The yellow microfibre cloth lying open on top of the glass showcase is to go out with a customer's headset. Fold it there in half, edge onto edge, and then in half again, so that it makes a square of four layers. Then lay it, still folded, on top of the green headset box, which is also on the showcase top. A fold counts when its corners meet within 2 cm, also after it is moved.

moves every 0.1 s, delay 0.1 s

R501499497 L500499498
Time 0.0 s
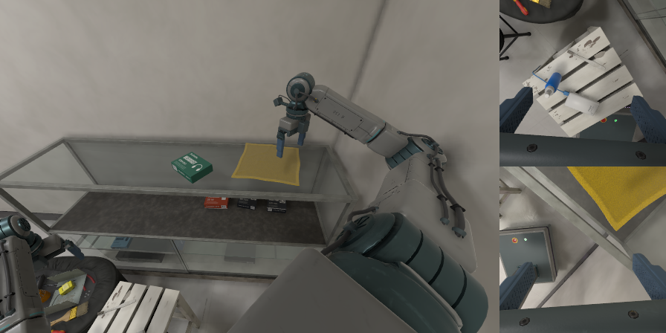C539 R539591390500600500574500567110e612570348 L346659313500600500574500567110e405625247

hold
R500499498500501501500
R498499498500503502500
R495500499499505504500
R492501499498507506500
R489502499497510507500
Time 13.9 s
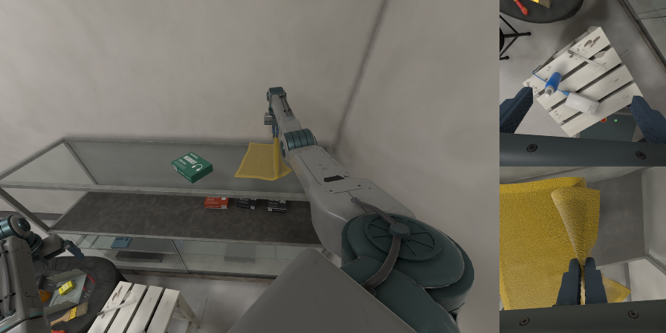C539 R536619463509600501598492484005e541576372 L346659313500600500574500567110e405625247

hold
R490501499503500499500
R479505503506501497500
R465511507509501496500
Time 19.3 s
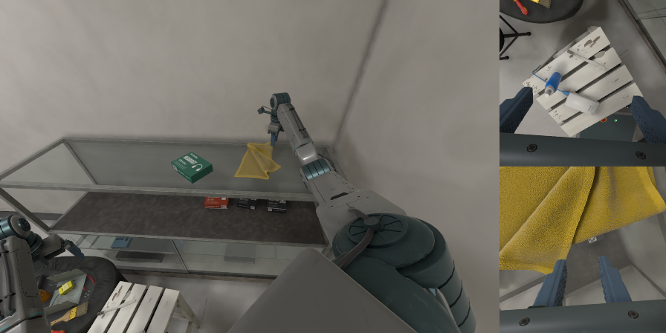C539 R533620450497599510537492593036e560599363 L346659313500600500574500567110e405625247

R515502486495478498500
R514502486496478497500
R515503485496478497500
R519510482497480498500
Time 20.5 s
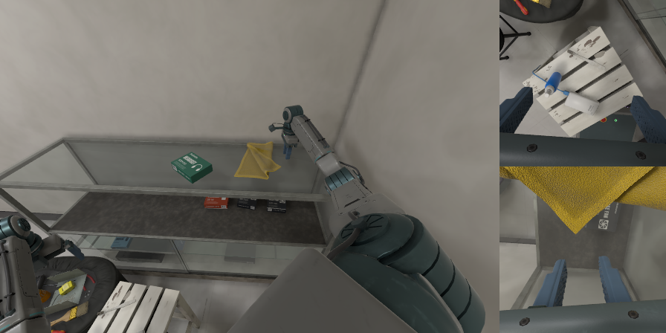C539 R548631437500600500490500599036e579603356 L346659313500600500574500567110e405625247

hold
hold
hold
R501497497
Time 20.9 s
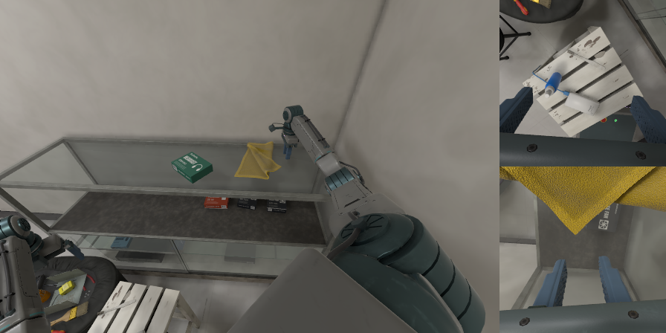C539 R548631437499600500490500599036e579603356 L346659313500600500574500567110e405625247

hold
R501497497
hold
hold
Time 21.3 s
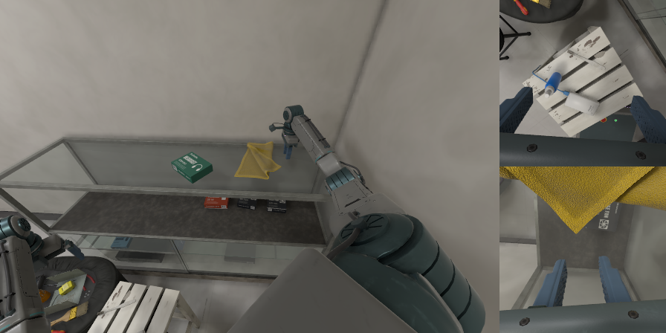C539 R548631437500600500490500599036e580602356 L346659313500600500574500567110e405625247

hold
R499499497500500500521
R494503496500502500500
R488508495500504500500
R481515494500506500500
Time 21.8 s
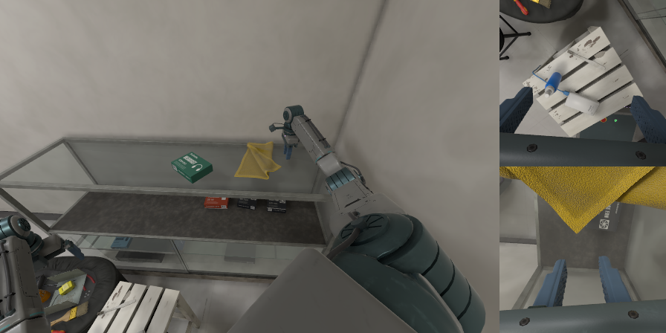C539 R547631436499600500491500600052e579604355 L346659313500600500574500567110e405625247

R477520494500507499500
R478525494500506499500
R482528494500505499500
R490526495
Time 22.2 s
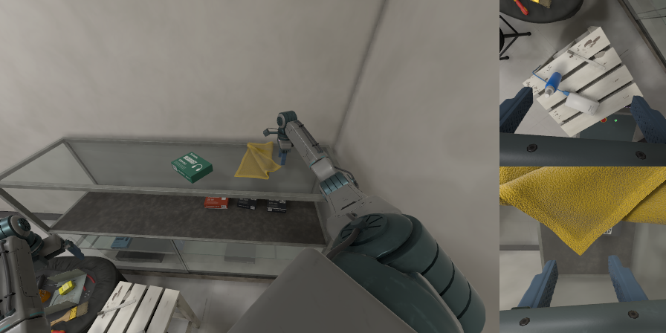C539 R541638435500600500497500600057e575607355 L346659313500600500574500567110e405625247

R496522497
R499513498
hold
R500500498
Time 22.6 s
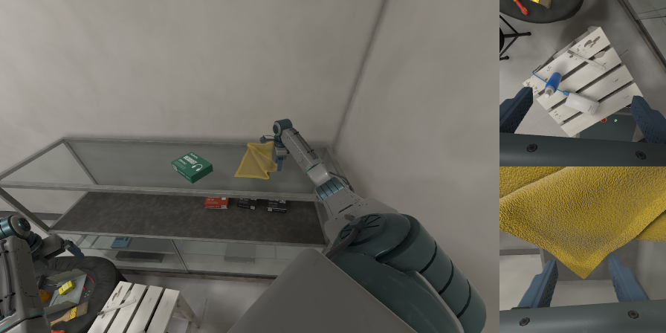C539 R539646434500600500500500600056e573611353 L346659313500600500574500567110e405625247

hold
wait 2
R501500499500500500490
R500500499500500500490
R500500499500500500490
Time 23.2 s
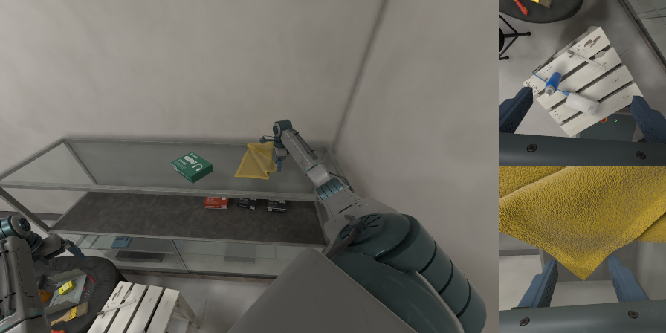C539 R539646435500600500500500600057e573611353 L346659313500600500574500567110e405625247

hold
R501500498500500500490
R501500498500500500490
R501500498500500500490
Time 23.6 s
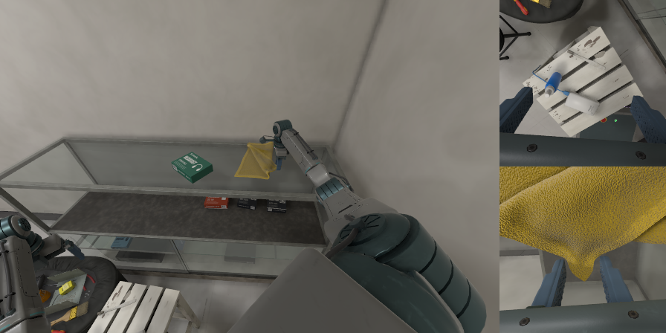C539 R538646435500600500500500600037e573611353 L346659313500600500574500567110e405625247

R501500498500500500490
R500500498500500500490
R500500499500500500490
R500501499500500500492
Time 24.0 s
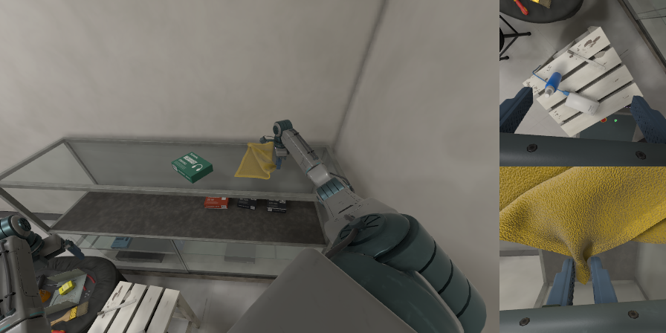C539 R539646435500600500500500600017e574611353 L346659313500600500574500567110e405625247

R500500499500500500492
R501500498500500500495
hold
hold
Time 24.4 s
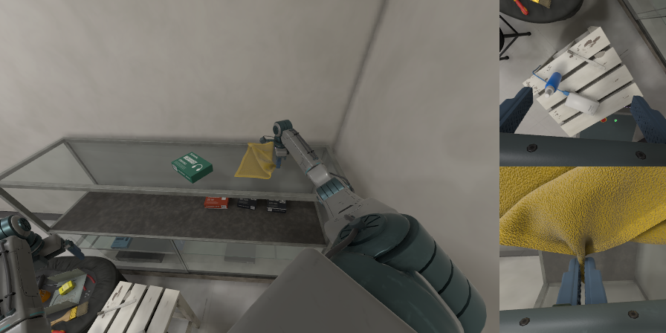C539 R539646435500600500500500600004e574611353 L346659313500600500574500567110e405625247

hold
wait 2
R498489498
R496479498500499499500
R491465498501495498500
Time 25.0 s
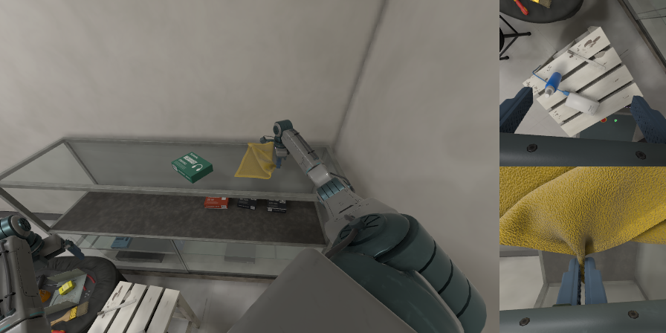C539 R538645434500600500500500600004e573611353 L346659313500600500574500567110e405625247

R487455497502490496500
R482451496505486497500
R476451496508485499500
R470457495510485501500
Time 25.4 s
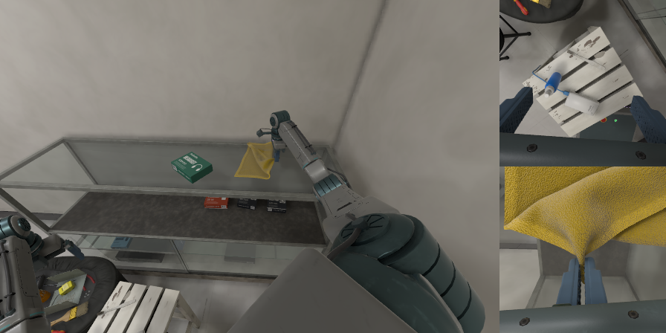C539 R534631434503600504489496599004e570608356 L346659313500600500574500567110e405625247

R464465495511486502500
R465475495510488502500
R470483496508491502500
R481490496
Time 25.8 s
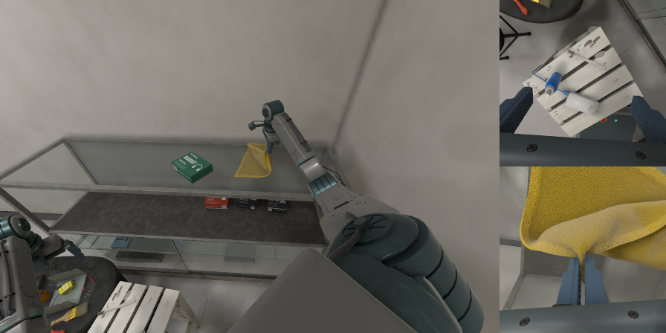C539 R523620433500599516474485595004e565610357 L346659313500600500574500567110e405625247

R490495497
hold
hold
hold
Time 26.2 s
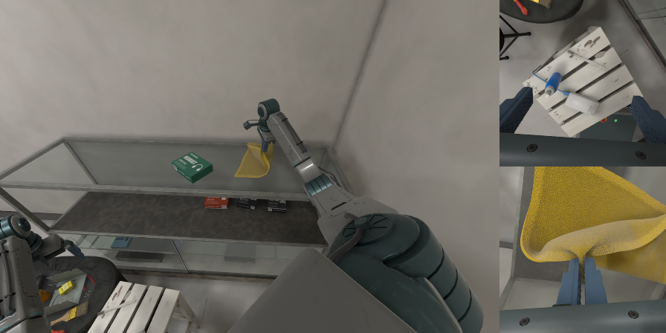C539 R519619432498598518471482594004e564610357 L346659313500600500574500567110e405625247

hold
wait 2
R499498499
hold
hold
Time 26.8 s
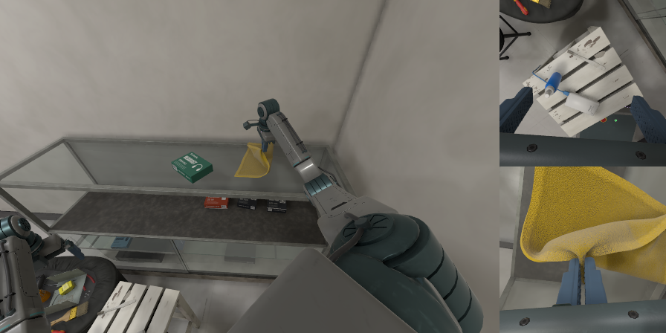C539 R519619433498598518471482594004e563610357 L346659313500600500574500567110e405625247

R499498498
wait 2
R500498498
R496500497501498500500
R488504494502495499500
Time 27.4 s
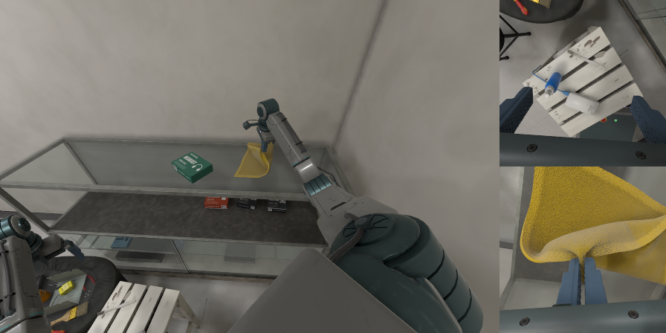C539 R519619433498598518471482594004e563610357 L346659313500600500574500567110e405625247

R477510491503492497500
R466514488504489495500
R462520486504487493500
R462526485504486491500
